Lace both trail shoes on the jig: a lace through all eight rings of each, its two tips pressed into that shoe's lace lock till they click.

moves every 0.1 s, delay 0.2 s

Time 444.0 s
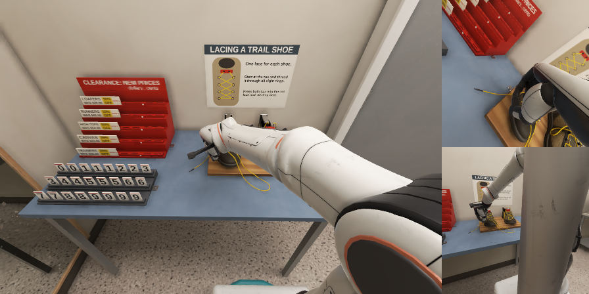C540 R489629396503597524459479589000t524557655i527574657m509562597r486558587l470557579e539537262

R496499491495489499500
R495499487495485499500
R494499486494484499500
R494498486494484499500
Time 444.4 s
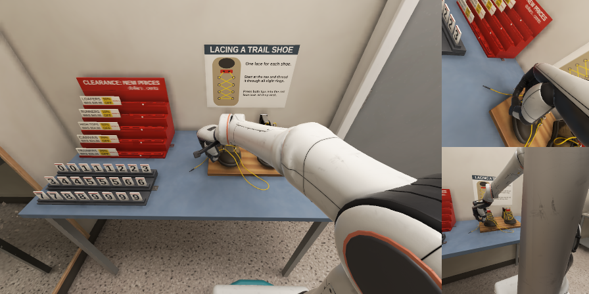C540 R487629392501598518444486581000t524557655i527574657m509562597r486558587l470557579e539537263

R494501479494483499500
R495505470494481499500
R496509462495482499500
R498511459497485499500
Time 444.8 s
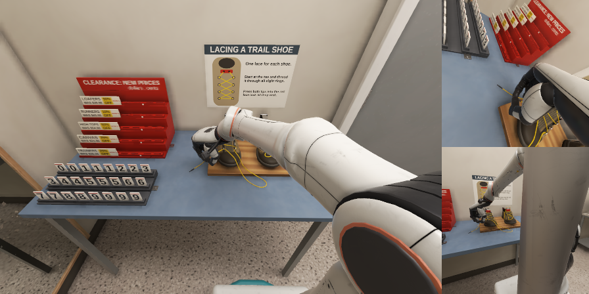C540 R485630382501599511424494564000t524557655i527574657m509562597r486558587l470557579e539537263

R498513456498485499500
R498514454498485499500
R497515456497488500500
R495515459496491500500
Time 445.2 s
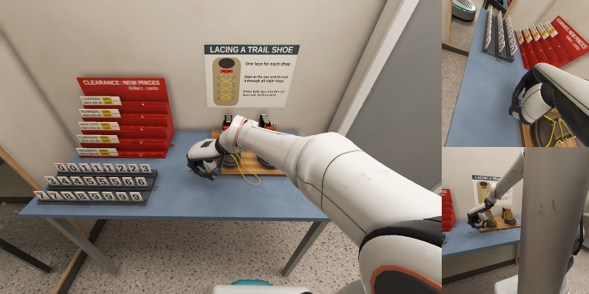C540 R483635364500600509411496545000t524557655i527574657m509562597r486558587l470557579e542537254

R493516463495494499500
R491516466494497499500
R493515476494499500500
R496514486
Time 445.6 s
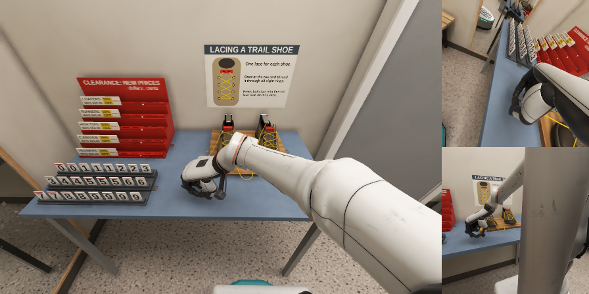C540 R480642347500600504407499537000t524557655i527574657m509562597r486558587l470557579e544538248

R500514497497500500500
R502515504
R503511506
hold
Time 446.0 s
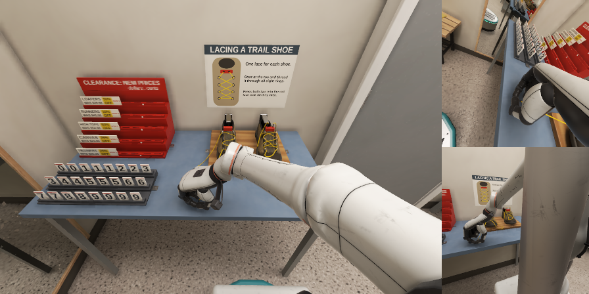C540 R479649345501600500407501537000t524557655i527574657m509562597r486558587l470557579e543537252

hold
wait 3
Rt501504498i500497499m500500501
Rt500502499i500499499
Rt500499500i500501500m500500499
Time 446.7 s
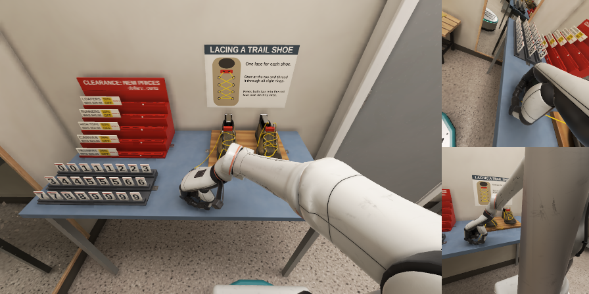C540 R479650345500600500407500537000t525557655i527574657m509562597r486558587l470557579e542537253

Rm500500499
Rt500498500i500502500
Rt500497500i500503500
Rt500495500i499506501m500500501
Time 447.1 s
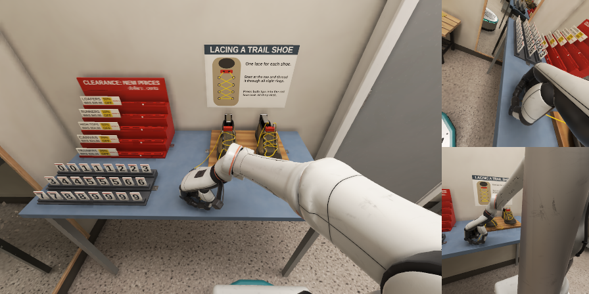C540 R479650345500600500407500537000t524556655i527574656m510562596r486558587l470557579e542537253

Rt500492500i498512501m500500503r500500503l500500502
Rt500495500i498513501m499500507l500498504
Ri498511500m499500507r500500503l501498504
Rm500499504r500500503l501499503
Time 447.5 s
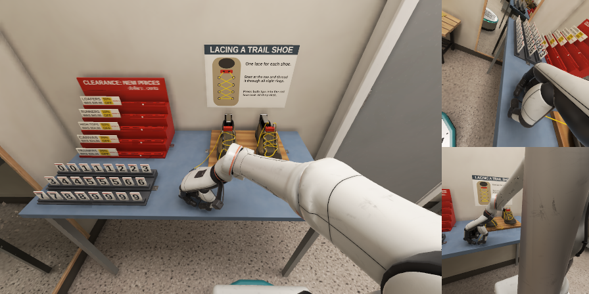C540 R479650345500600500407500537003t524548655i526584656m509562600r486558589l469557581e542537253

R502496503m500500502r500500503l501500502
R504491508i499501501
R506491515i500497501m500500501r500499502l500500501
R508493519i501495500
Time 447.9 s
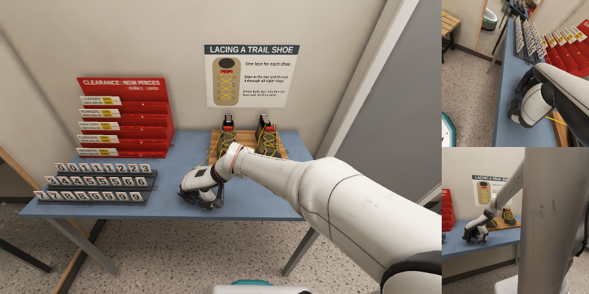C540 R480648347500600500407500537006t524548655i525590656m509562605r486558592l470555584e542537253

R507496514
R503498505
hold
R500500500i500499500
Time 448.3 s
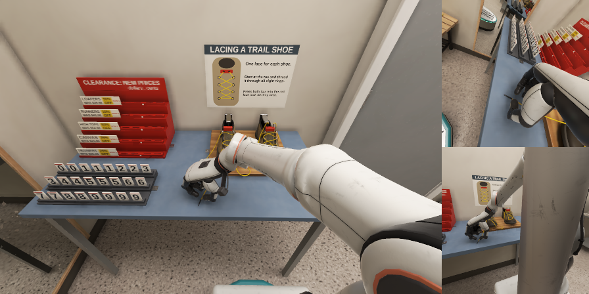C540 R482646353500600499407500537004t524548655i525586657m509561605r486557594l470555585e541537257

hold
hold
hold
hold
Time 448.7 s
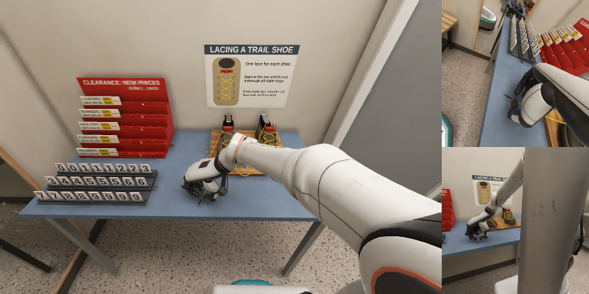C540 R482646353500600500407501537004t524548655i526585657m509561605r486557594l470555585e541537257

hold
hold
hold
hold
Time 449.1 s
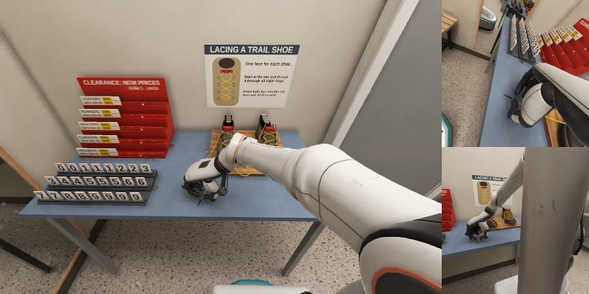C540 R482646353500600500407501537004t524548655i526585657m509561605r486557594l470555585e541537257

hold
hold
hold
hold
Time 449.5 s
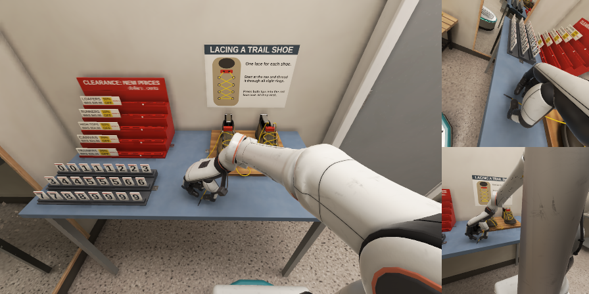C540 R482646353500600500407501537004t524548655i526585657m509561605r486557594l470555585e541537257

hold
hold
hold
hold
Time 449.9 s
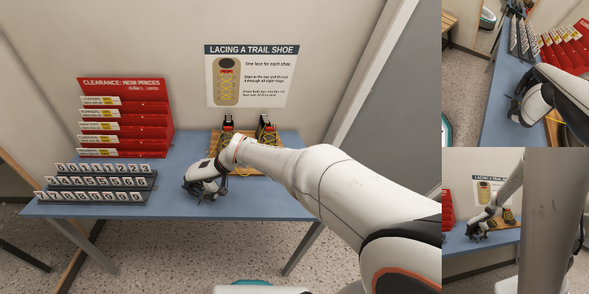C540 R482646353500600500407501537004t524548655i526585657m509561605r486557594l470555585e541537257

hold
hold
hold
hold
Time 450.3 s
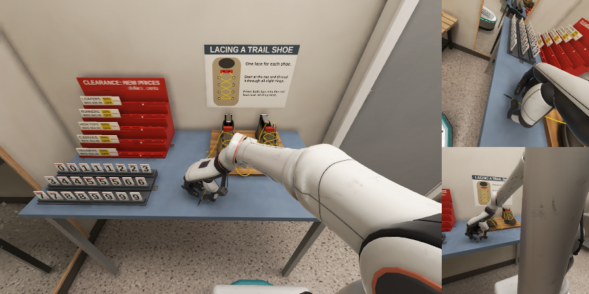C540 R482646353500600500407501537004t524548655i526585657m509561605r486557594l470555585e541537257

hold
R499502498500495501500
R498505497500491501500
R499509499501494500500
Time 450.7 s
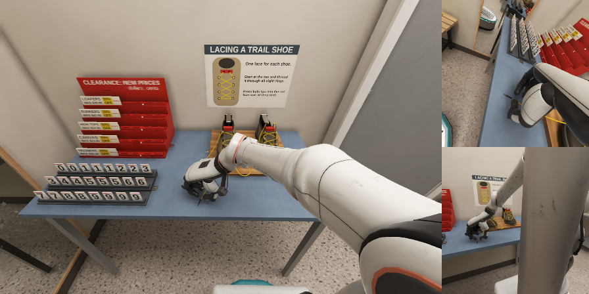C540 R482647352500600500406500534004t524548655i526585657m509561605r486557594l470555585e541537258

R500510500
hold
R501502499
hold
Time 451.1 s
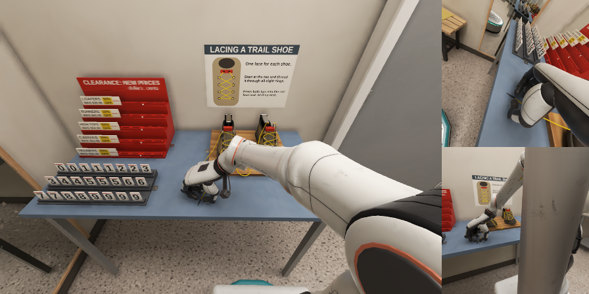C540 R481650352500600500404500529003t524548655i526585656m509561605r486557594l470555585e540537260

Ri499500501
hold
hold
Ri499501502
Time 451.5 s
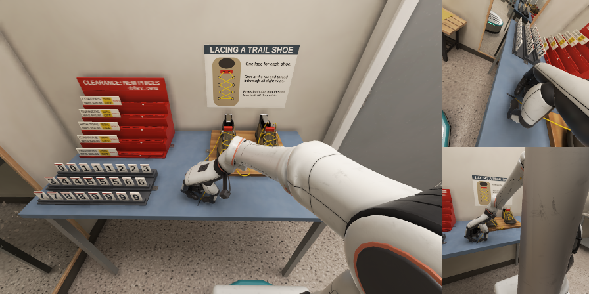C540 R481650352500600500404500529003t524548655i525585656m509561605r486557594l470555585e540537260

hold
hold
hold
hold
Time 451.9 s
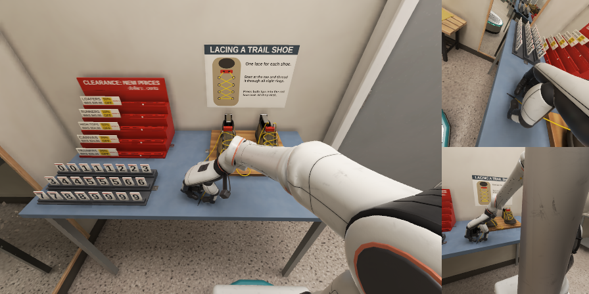C540 R481650352500600500404500529003t524548655i525584656m509561605r486557594l470555585e540537260

hold
hold
hold
hold
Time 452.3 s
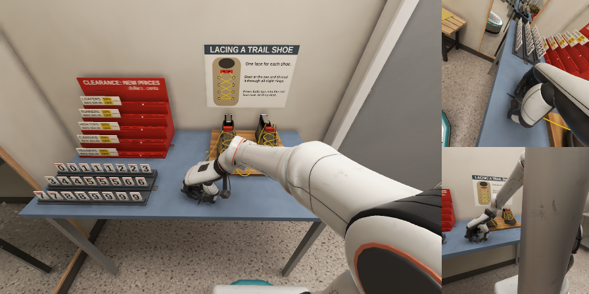C540 R481650352500600500404500529003t524548655i525584656m509561605r486557594l470555585e540537260

hold
Ri499502502
hold
hold
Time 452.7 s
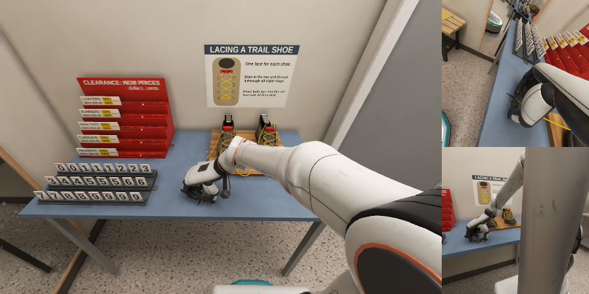C540 R481650352500600500404500529003t524548655i525585656m509561605r486557594l470555585e540537260

hold
hold
hold
hold
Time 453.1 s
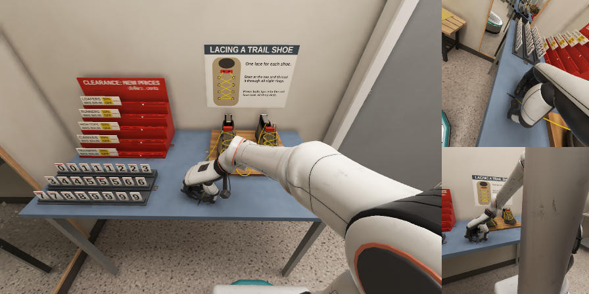C540 R481650352500600500404499529003t524548655i525585656m509561605r486557594l470555585e540537260

Ri499502503
Rt500504500i500497501
Rt500505500i500495501
Ri501495500
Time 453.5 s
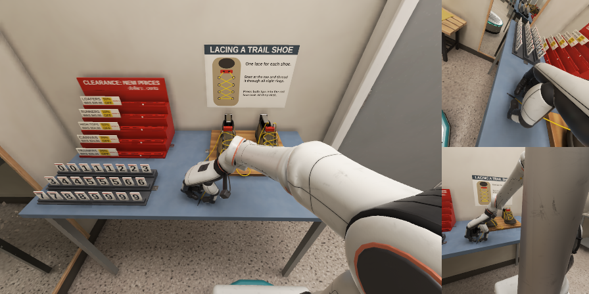C540 R481650352500600500404499529002t524549655i525584657m509561605r486557594l470555585e540537260

Rt500504500i501495500
Rt500503500i501496501
Rt500503500i500496501
Rt500503500i500497501
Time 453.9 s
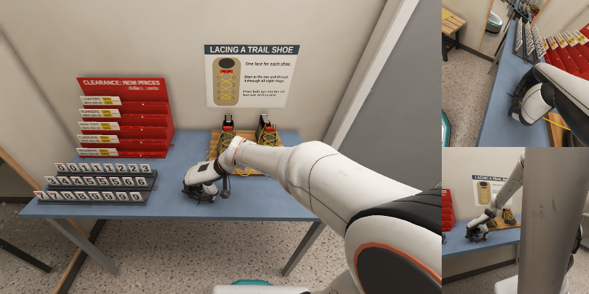C540 R481650352500600500404500529000t524555655i527577656m509561605r486557594l470555585e540537260

Rt500504500
Rt501505497i501496498m500500499r500500499l501500499
Rt502512493i502488493m500500496r500500496l501501497
Rt503519489i504482489m500500495l501501496
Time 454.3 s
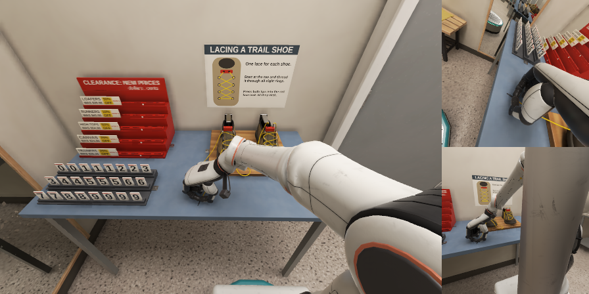C540 R481650352500600500404500529000t524557655i527575656m509561605r486557593l470555584e540537260

Ri504482489m500500495r500500496l501501496
R502500499m500500495r500500496l501501496
R502497499m500500496r500500496
R501493499t503519489m500500496r500501496l500501497
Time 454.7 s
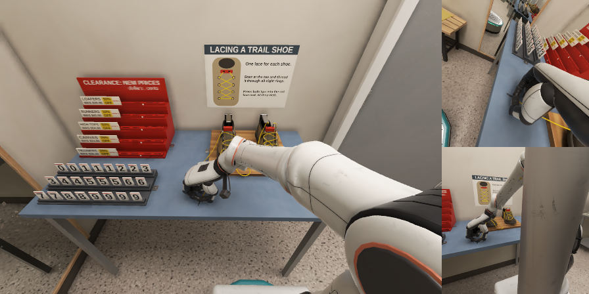C540 R481650352500600500404500529000t524557654i527575656m509562598r486557588l470557579e540537260

R499487497m500500496r500501496l500501497
R499486495m500500496r499501496l500501497
R500491497m500500496r499501496l500501497
R500497499
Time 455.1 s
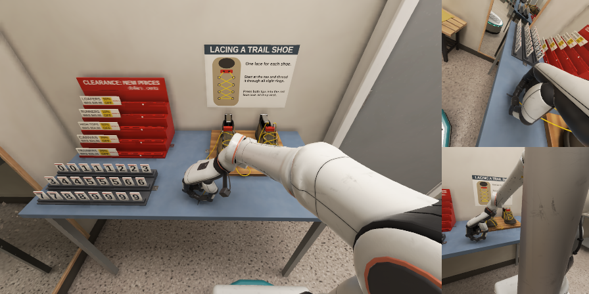C540 R481645351500600501404500529000t524557655i527575656m510562593r486558583l470558575e541537257

Rm500502498r500502498l500501498
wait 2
Rm500501499r499502499
R500498499
R498484496498500501500
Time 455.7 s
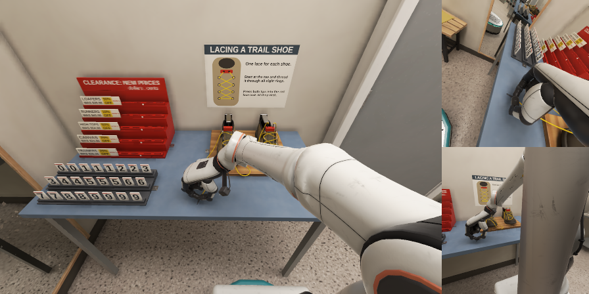C540 R481645351500600500404500529000t524557655i527575656m510564590r486560580l469560572e541537257

R494464491496500502500
R492449487496500502500
R490441485495500502500
R489439485494500502500
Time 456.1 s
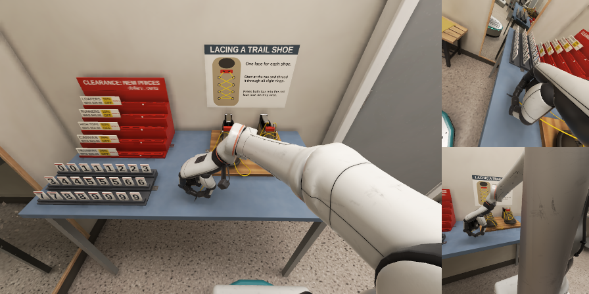C540 R478631347498600497404499529000t524557655i526575656m510564589r485561579l469560572e543537251

R490440486494500502500
R489438485493500503500
R489439484493499503500
R490438484494499503500
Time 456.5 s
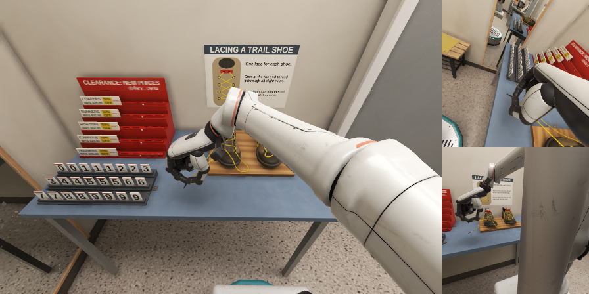C540 R473605340494599489405498530000t524557655i526575656m510564589r485561579l469560572e545538245

R490438485494500503500
R489440485493500502500
R489440485493500502500
R490439485493500503500
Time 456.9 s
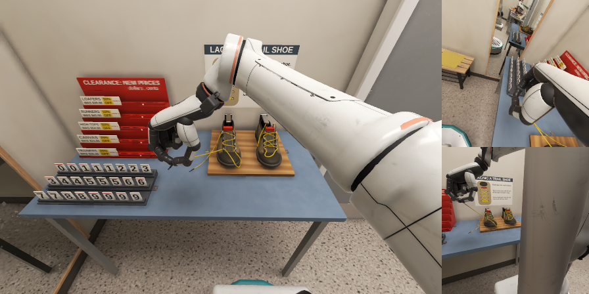C540 R468578333490598481405496530000t524557655i526575656m510564589r485561579l469560572e545538246

R490441485494500503500
R492452488495500502500
R494464492495502501500
R498481500495508499500
